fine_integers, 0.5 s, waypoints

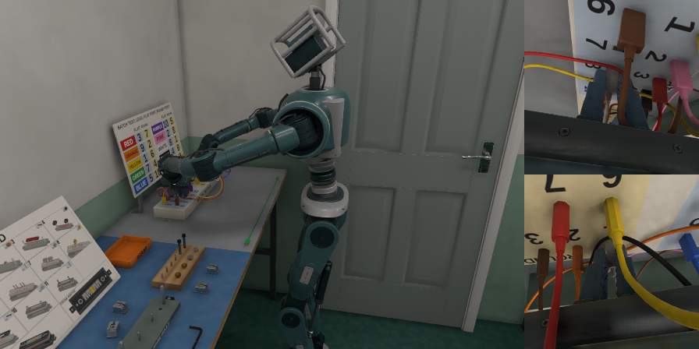R 612 -160 69, 54 12 -84, -21 98 0, 10. L 560 14 71, 1 -55 -84, 100 1 1, 15. Base. Camera -80 1369 711, 20 -91 -36, -98 -21 0
61164,-15964,6906,-2751,25473,841,1013,56049,1421,7066,18824,18941,-5571,1471,0,0,0

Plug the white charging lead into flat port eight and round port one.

61066,-16018,6907,-2772,25550,790,2513,56016,1438,7008,18824,18941,-5571,2971,-12,1,-1
